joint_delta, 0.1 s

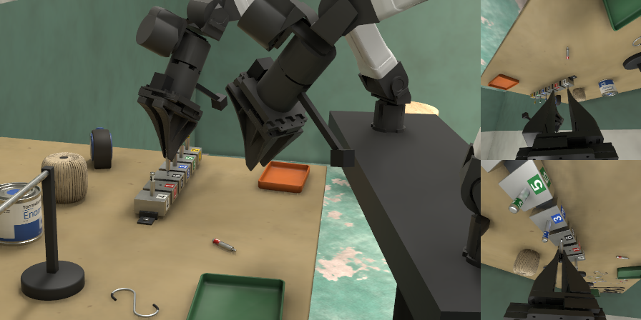R joints 27 37 82 33 79 -20, 495 -55 71, 33 38 -87, -76 65 -1, 7. L joints 16 -11 129 28 72 -24, 356 177 140, 44 -45 -78, 71 70 0, 24. Camera 418 1121 461, -4 -95 -32, -100 2 4

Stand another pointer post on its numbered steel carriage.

R500501500494500500493
